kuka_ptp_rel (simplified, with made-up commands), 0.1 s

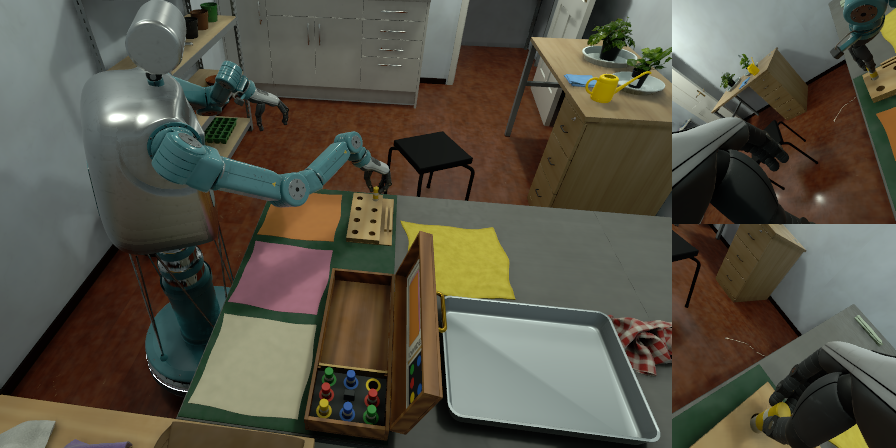R joints 60 2 -37 56 2 -74 50, 678 -129 67, 0 1 -100, 95 -32 0, 11, tips 15 33 124, 22 58 125, 4 60 125. L joints 50 38 -38 144 32 -113 58, 426 173 227, 9 0 -100, -100 4 -9, 70, tips 15 -4 125, 21 -89 126, 4 -89 125. Torso joints 272. Base. Camera 32 -1121 927, 34 68 -66, 90 -44 0

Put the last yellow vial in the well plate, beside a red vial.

R: PTP_REL {A1 0.52, A2 0.29, A3 0.39, A4 1.90, A5 0.38, A6 -2.15, A7 -0.57}
R: GRIP(0.0)
L: GRIP(70.0)
